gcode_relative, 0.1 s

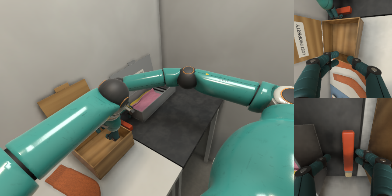R 652 58 836, 15 -1 -99, -18 98 -4, 61, tips 0 -40 146, 12 39 146, -12 39 147. L 485 219 1003, 50 10 -86, -84 -16 -51, 20, tips 0 19 146, 12 -18 147, -12 -18 147. Base. Camera 80 318 1392, 65 -49 -57, -66 -75 -11

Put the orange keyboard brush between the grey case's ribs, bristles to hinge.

T1 G91 G1 X0.0 Y0.3 Z-0.4 A0.0 B0.0 C0.0 S62.0
T2 G91 G1 X0.0 Y0.0 Z0.0 A0.0 B0.0 C0.0 S19.7
